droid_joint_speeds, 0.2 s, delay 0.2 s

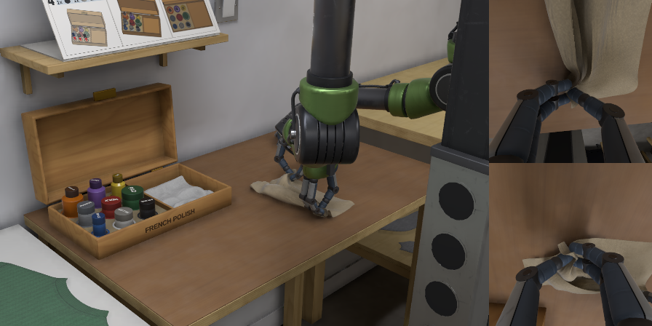R joints -13 -2 84 7 -43 170, 490 -120 855, -2 0 -100, -94 -34 2, 0, tips 0 -5 141, 12 6 144, -12 6 144. L joints -37 -7 86 42 -61 106, 327 -53 842, -1 -5 -100, -11 -99 5, 0, tips 0 4 142, 12 -7 144, -12 -5 144. Torso joints 802. Base. Camera -586 964 1527, 70 -60 -39, -64 -76 1

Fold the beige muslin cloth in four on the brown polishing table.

[-0.04, 0.06, 0.07, 0.07, -0.25, -0.08, 1.00, 0.000, 0.000, 0.000, 0.000, 0.000, 0.000, 0.000, 0.000, 0.000, -0.05, -0.07, 0.08, -0.07, 0.12, -0.02, 1.00, 0.000, 0.000, 0.000, 0.000, 0.000, 0.000, 0.000, 0.000, 0.000, 0.000, 0.000, 0.000, 0.00]
